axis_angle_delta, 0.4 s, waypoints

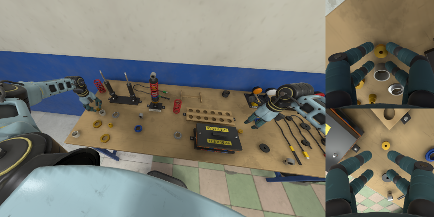R 528 -332 941, 0 0 -100, 83 -55 0, 24, tips 19 -20 131, 19 20 131, -19 20 131, -19 -19 131. L 395 607 837, 0 0 -100, 95 -32 0, 18, tips 18 17 131, 19 -17 131, -19 -18 131, -19 18 131. Base. Camera 122 24 1445, 55 19 -81, 32 -95 0

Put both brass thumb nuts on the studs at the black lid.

right position: 1.0 -1.6 -10.4; rotation: -0.02 -0.02 1.00 14.9; gripper: 2.3; thumb: 0.0 0.1 0.0; index: 0.0 0.0 0.0; middle: 0.0 0.0 0.0; ring: 0.0 0.1 -0.1
left position: 0.0 0.0 0.0; rotation: -0.17 -0.12 -0.98 0.1; gripper: 1.8; index: 0.0 0.0 -0.1; middle: 0.0 -0.1 0.0; ring: 0.0 0.0 0.0
base: 0.0 0.0 0.0
